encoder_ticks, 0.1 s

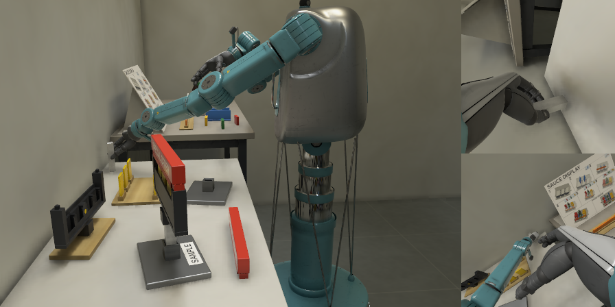R joints 54 22 -57 140 24 -94 133, 399 33 1101, 17 86 -48, 88 -35 -31, 96, tips 15 -12 123, 21 106 124, 4 106 125. L joints 60 2 -54 26 18 -14 -32, 730 148 822, 63 41 -66, -54 84 0, 20, tips 15 -29 125, 21 -64 125, 4 -64 125. Torso joints 338. Base. Camera -3 1486 1216, 20 -94 -26, -98 -21 -1
2658,2299,1404,3644,2319,980,3565,96,15,-12,123,21,106,124,4,106,125,2727,2075,1434,2348,2251,1885,1683,20,15,-29,125,21,-64,125,4,-64,125,338,0,0,2048

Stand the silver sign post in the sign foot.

2658,2299,1404,3644,2319,980,3565,96,15,-12,123,21,106,124,4,106,125,2727,2075,1434,2348,2252,1885,1683,5,16,-36,123,21,-61,125,4,-64,125,338,0,0,2048
